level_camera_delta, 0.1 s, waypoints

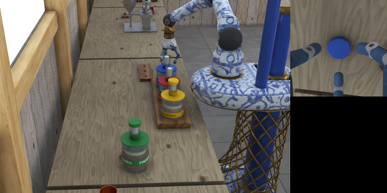R 140 920 2181, 0 100 1, -96 0 28, 63, tips 0 -40 147, 34 20 147, -34 20 147. Base. Camera 1749, 0 47 88, 100 0 0

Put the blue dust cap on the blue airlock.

R500502501499500500501t500500500i500500500m500500500 B500501500
